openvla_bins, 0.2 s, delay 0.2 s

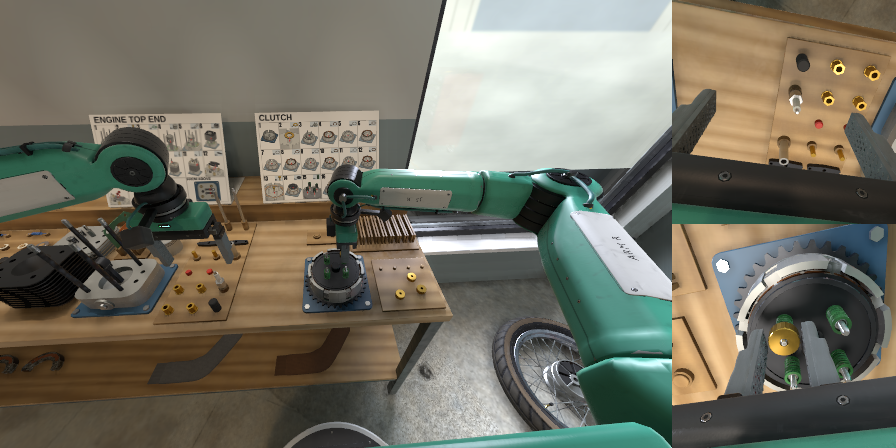R 23 78 607, 1 76 65, 5 65 -76, 30. L -276 68 447, 0 75 66, -100 3 -4, 110. Base. Camera 545, 0 -76 -65

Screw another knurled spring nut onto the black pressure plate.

133 122 120 128 128 128 82 128 128 128 128 128 128 254 128 128 128
